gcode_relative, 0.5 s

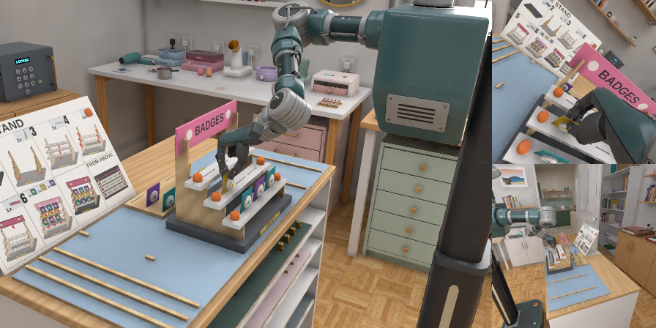R 421 67 162, 16 0 -99, 99 -5 16, 0, tips 15 40 123, 24 52 125, 7 53 125, -10 43 56, -22 42 51. Base. Camera -57 938 624, 41 -82 -40, -89 -46 4

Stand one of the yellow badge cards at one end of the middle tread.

G91 G1 X0.0 Y0.0 Z0.0 A0.0 B0.0 C0.0 S9.3
M100 (thumb) -1.2 -18.2 4.5
M100 (index) 2.0 14.2 3.6
M100 (middle) 1.1 12.4 3.5
